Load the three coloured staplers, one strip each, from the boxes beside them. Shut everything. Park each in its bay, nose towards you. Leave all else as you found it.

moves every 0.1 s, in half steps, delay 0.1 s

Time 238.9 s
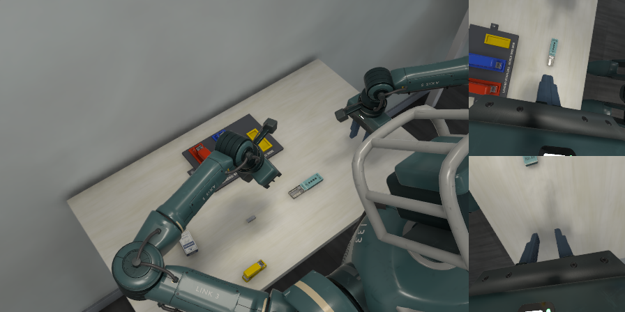C554 R573766448499600500441500581032e643691450 L515741415547581535559500419000e452704329

R396520426500500500500 L496488499
R416516439 L502498501501500498500
R439512455
R462506474
R478504486500500500500
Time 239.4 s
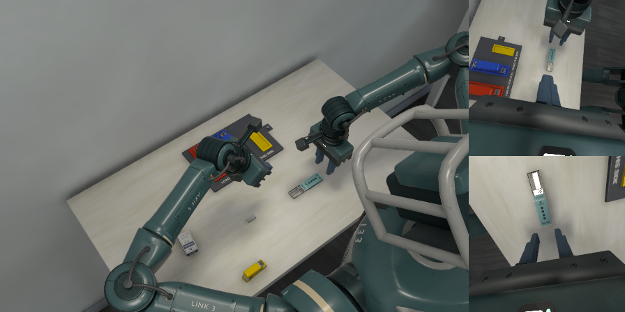C554 R551771432500600500441500581032e618689453 L513738415552576538559500419000e451704327

hold
R498500499
hold
hold
hold
R500516500
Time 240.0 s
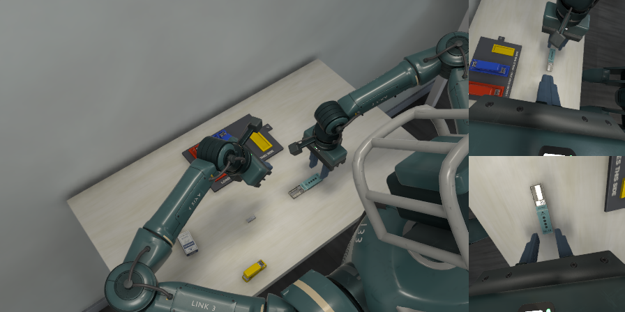C554 R549771431500600500442500581032e617689453 L513738415552577538559500419000e451704327

R500530500e493508502
R500538500e489510502
R500534500
R500530500
R500524500
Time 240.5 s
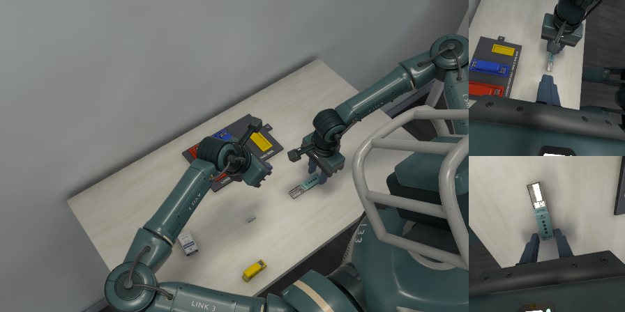C554 R549779431500600500442500581032e614693454 L513738415552577538559500419000e451705327

R500516500
hold
hold
R501500498500500500491
hold
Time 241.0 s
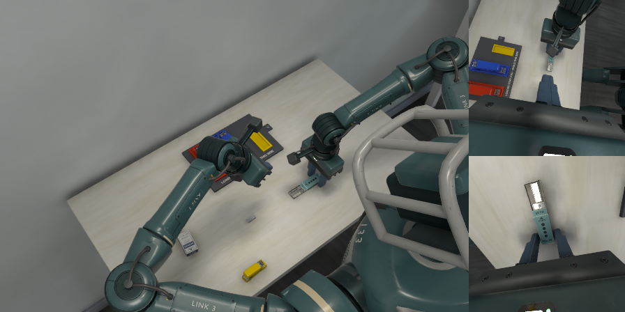C554 R549781431500600500442500581027e614694454 L513738415552577538559500419000e451705327

R500500500
hold
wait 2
R496486499496500505500
R491472499491500513500
R484468495485500524500
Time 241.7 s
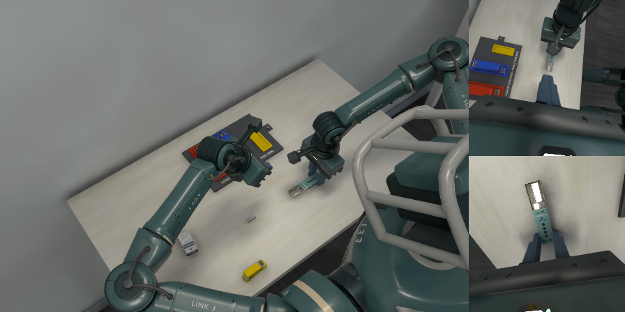C554 R549778431496600497442500581024e617693454 L513738415552577538559500419000e451705327

R476474492478500533500
R471476492473500537500
R471476492473500537500
R471476492473500537500
R473476490473498537500
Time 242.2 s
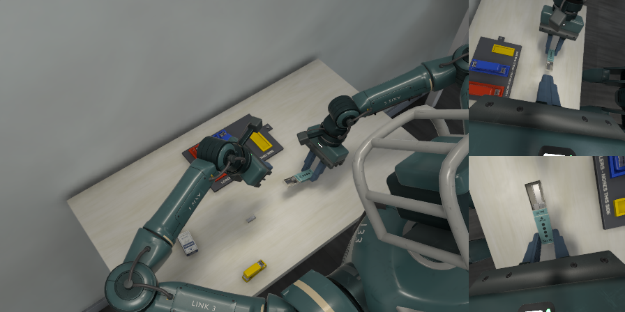C554 R541772428466591475442500581024e632701454 L513738415552577538559500419000e451705327

R473476490473498537500
R470476490474500538500 L502502501
R473480493478500533500 L511516505
R480484493480500527500 L521530513
R488488496487500518500 L523534517e507502525
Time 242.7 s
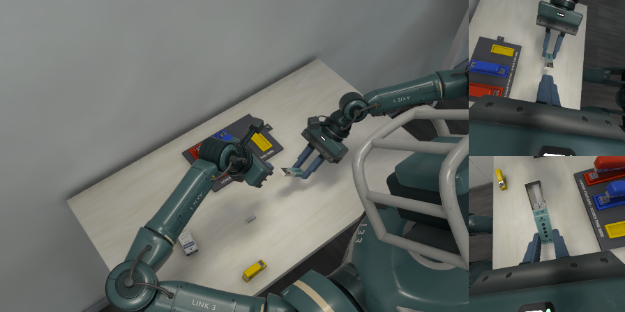C554 R535766426441569457441500581024e641711453 L515741416552577538559500419000e452706329

R493492500493500510500e504506498 L521528515e506502522
R496496499496500505500 L515518511
L508512506
R501502498 L503508502
hold
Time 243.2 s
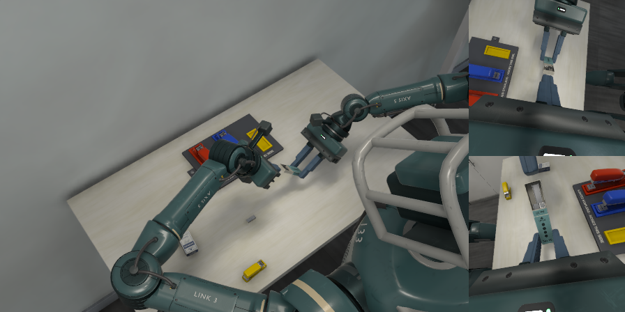C554 R534765426438564455441500581024e641712452 L519746418552577538559500419000e453706333

hold
hold
L506508505
L511516508501500498500
L515522511
L513522509
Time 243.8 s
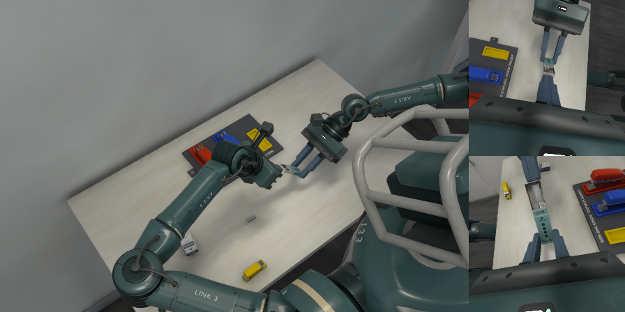C554 R534765426438564455441500581024e641712452 L521749420553576538559500419000e453708334

L515522511501500498500
L515522511
L515522511501500498500
L513520509
L511518508
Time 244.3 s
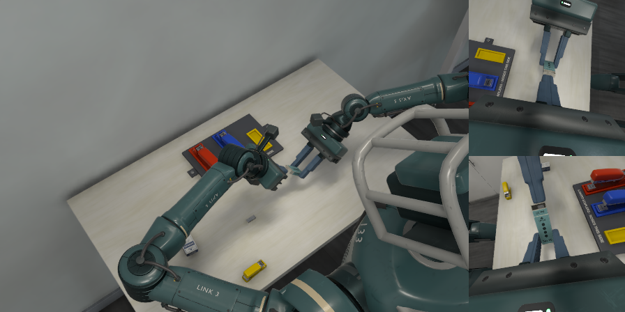C554 R534765426438564455441500581024e641712452 L524755423553575539559500419000e455711338

L510514507
L508510506
L505508504
hold
L502502501
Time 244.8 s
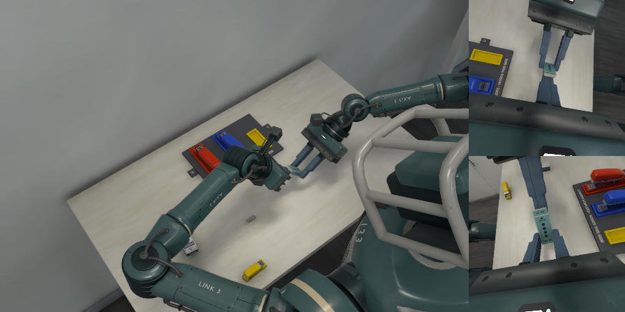C554 R534765426438564455441500581024e641712452 L526757424553575539559500419000e455712340

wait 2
L492488494
L485476489501500498500
L494468495507500490500
L508466506512500484500
L519468514513500479500
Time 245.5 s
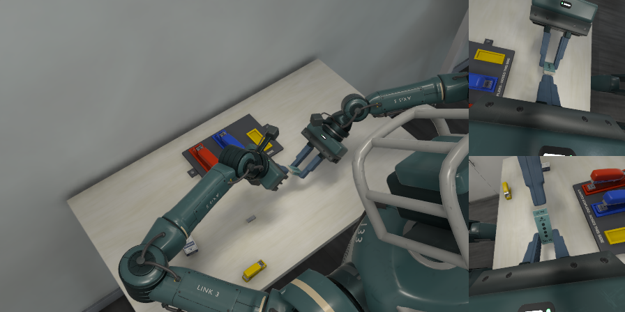C554 R534765426438564455441500581024e641712452 L525752423556572541559500419000e454712336

L523472517514500481500
L518482513511500485500
L511488508507500490500
hold
hold
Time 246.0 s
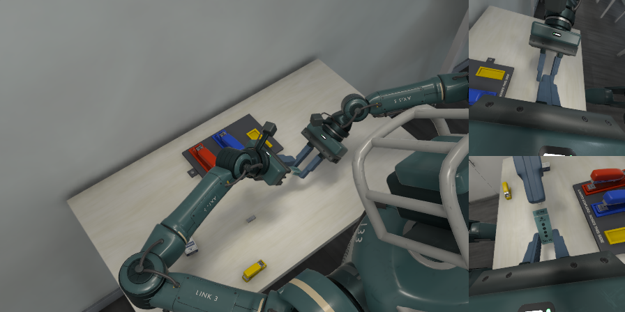C554 R534765426438564455441500581024e641712452 L529747426565560547559500419000e454716336

hold
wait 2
L508516503
L512530507
L506528502
L494516495
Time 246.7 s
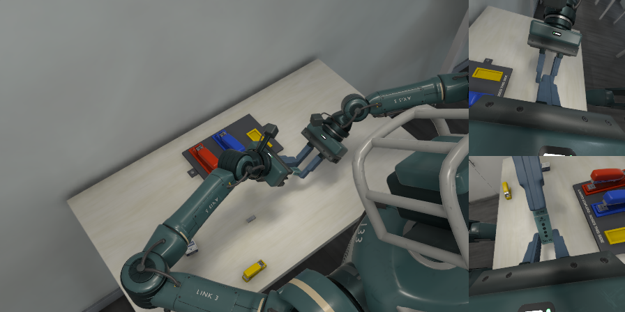C554 R534765426438564455441500581024e641712452 L531751427565560547559500419000e455718337

L489510492
L490510493
L495512496
L501512498
hold
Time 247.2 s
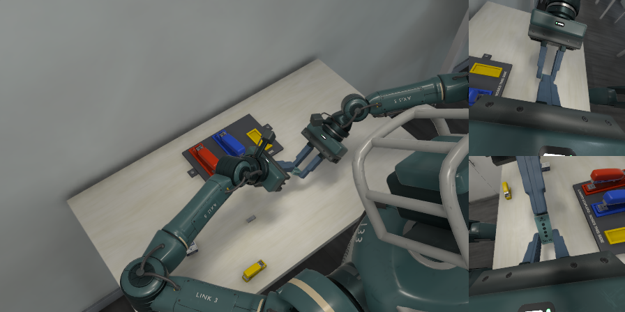C554 R534765426438564455441500581024e641712452 L529754426565560547559500419000e454720335

hold
hold
L492490494500500500530e496490492
L482478487e491484481
L478470486
L482472487
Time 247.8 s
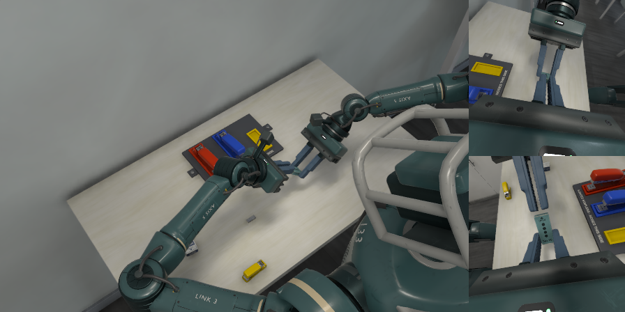C554 R534765426438564455441500581024e641712452 L526751424565560548559500419015e453717332

L487480491
L492490494
L497496498
hold
hold
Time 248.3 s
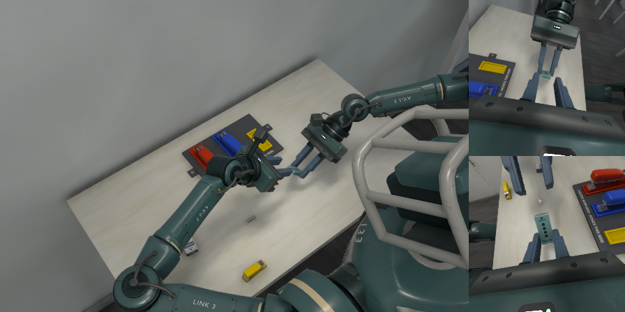C554 R534765426438564455441500581024e641712452 L524747422565560547559500419030e452716330

hold
R512504514516486499500 L484486488
R524506528531470498500 L468472476496498499518
R536508539546458499500 L465474467485488497500
R540510547550452499500 L472490464475478494500
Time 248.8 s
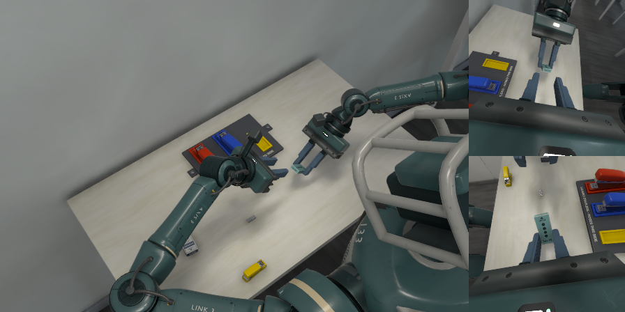C554 R538766430446573458428486568024e642710452 L519743418564561547562496421040e451714325

R545510550551446498500 L482502467469474492500
R544510552551444495500 L487508473467472491500
R540508547544446495500e497480500 L493512472464468491500e500490493
R535508540536452494500 L491514471461464492500e497474488
R528506533529460494500 L492518464455458490500e499466487
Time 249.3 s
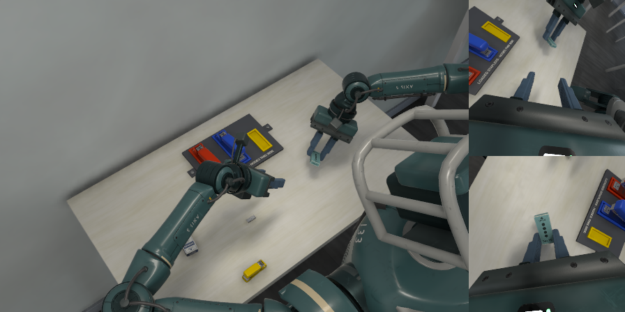C554 R549768443465589470406469517024e642706452 L516745410557570543579469446048e450709319

R526506529525464493500 L491518461453450490500
R532508534526456492500 L492520464456454493500
R538506543531444488500 L492514470465460494500
R540506547531440485500 L493514472468462494500
R536504542526444484500 L491514471468460494500
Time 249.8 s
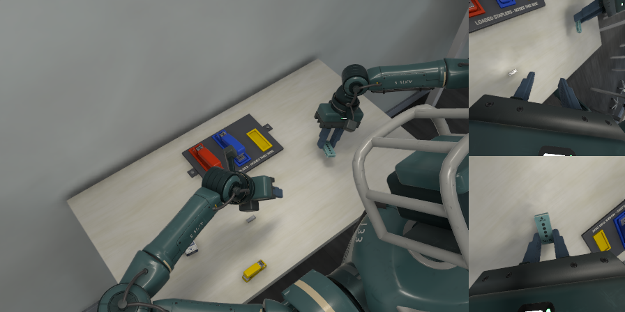C554 R558770453484597483408479468024e640704453 L514750401547580537587451494048e450703316

R530504534518454486500 L490516466462450494500
R524506528514462488500 L490518460458442496500
R526510529514462488500 L492516464464446498500e500480493
R526518532517460487500 L492514470471456499500e502480497
R519534524511470491500 L493512472474458498500
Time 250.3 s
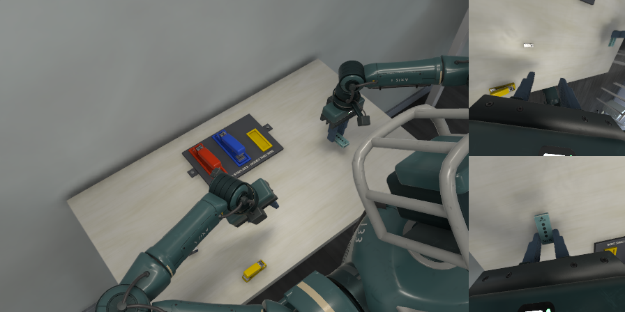C554 R565772461499600495425496433024e639703453 L511754392536589528576454546048e450699314

R512546514506482495500 L493514472474454498500
R506544505502492497500 L492516464472444502500
R502530501501498498508 L491518459469438502500
R500514500 L490516463473442503500
L492514470478450503500
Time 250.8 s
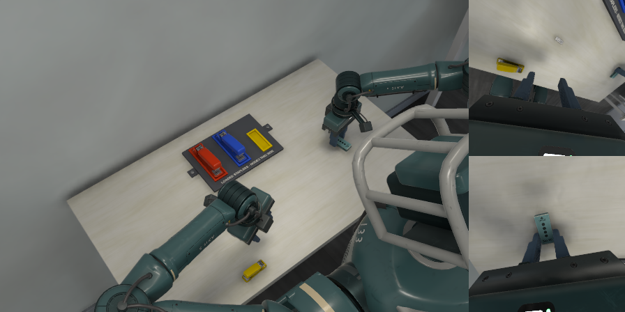C554 R566781463503600498431500427032e637706453 L509758383525595520543471585048e450696313

L493512472479454505500e502486504
L493510472481452506500e502482504
L490514466480442507500
L488516459479432509500
L489518455477426511500
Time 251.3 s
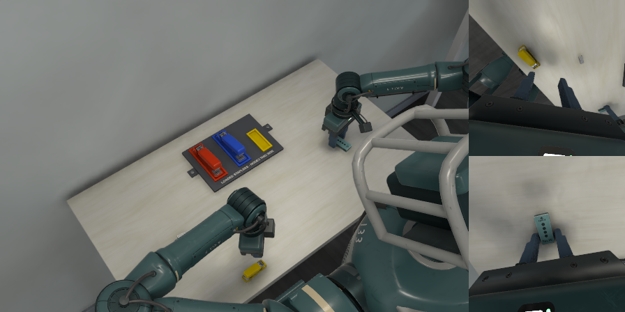C554 R566781463502600498431500427032e637706453 L507762375512599511497489599048e451693314

L489518457481426513500
L492514464485438511500e503486510
L493510472489454509500e505486511
L497506480491470506500e509466511
L498504489495482504500e515446513
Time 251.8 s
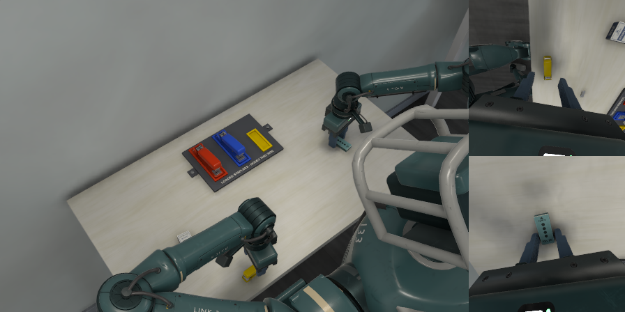C554 R566781463502600498431500427032e637706453 L505765366501600501451500587048e452689316

L498502496499492502500e514454508
hold
hold
hold
hold
R500472500 L494514498500502500497
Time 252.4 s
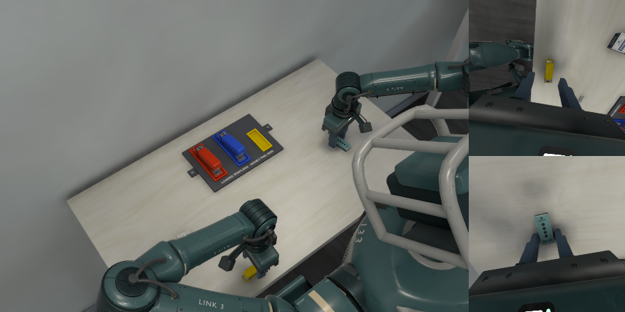C554 R566781463502600498431500427032e637706453 L505765366500600500448500585048e454684317

R500444500 L485528497500506500500
R499424502e508466496 L484536495500506500497
R498424499 L488536496500506500500e491530496
R498436499499500502500 L494534498500504500497e490540500
R497454498498504503507 L497528500e492542501
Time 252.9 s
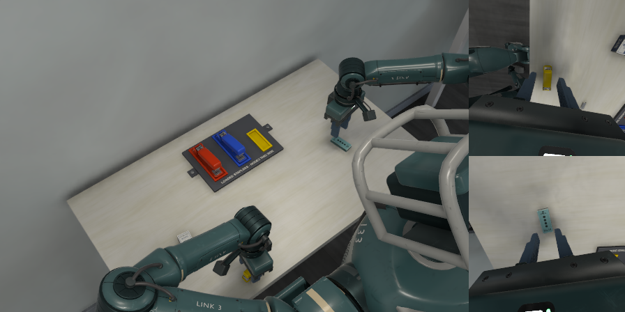C554 R566766463502600498431500427032e639699452 L502773365500600500451500587039e452691316

R488466499490516510500 L500518500500500500497e494526501
R480472497481528516500 Le498510499
R478482496479532519500 L500500500500500500497
R476492495479532519500
R472496494476536519500 L500498500500500500497
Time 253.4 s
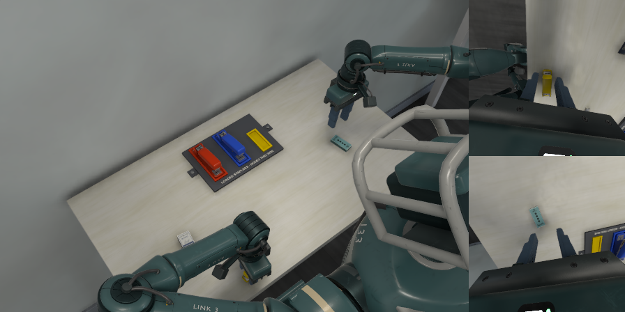C554 R562758462489598486420483443039e642700452 L502776365500600500452500588033e451694316

R466496495469542522500
R464496496462546524500 L500500500500500500497
R461494496459548525500
R468494496463538520500 L500500500500500500497
R475494497469528515500
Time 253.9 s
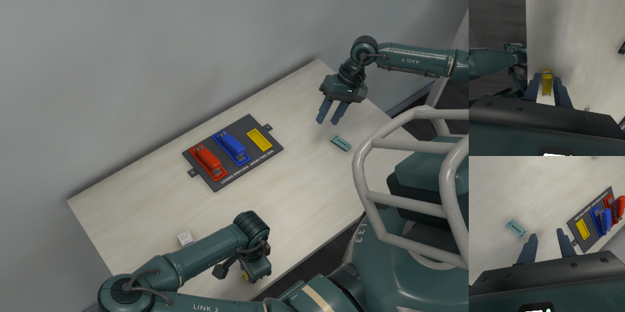C554 R553757461461586467412455487039e645706451 L502776365500600500452500588024e451694316

R474494496463530513500 L500500500500500500497
R466492495452536515500
R464492496447536515500e496520502 L500500500500500500497
R465490497448532514500e494522501
R472490497455526511500e494524501 L500500500500500500497
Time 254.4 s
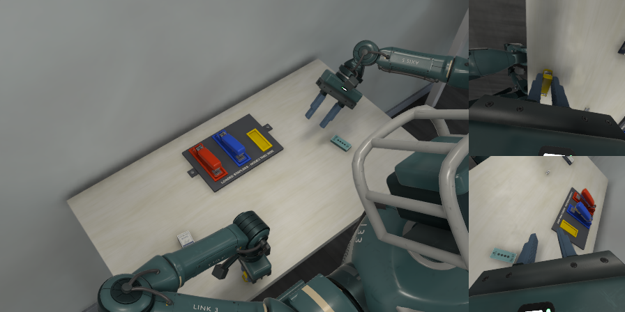C554 R545755460440564452420449532039e644711451 L502776365500600500452500587018e451694316

R477492498460520508500
R472492497451520509500 L502500501500500500497
R465488497437522511500
R462488497429520510500 L500500500
R464484498424516509500
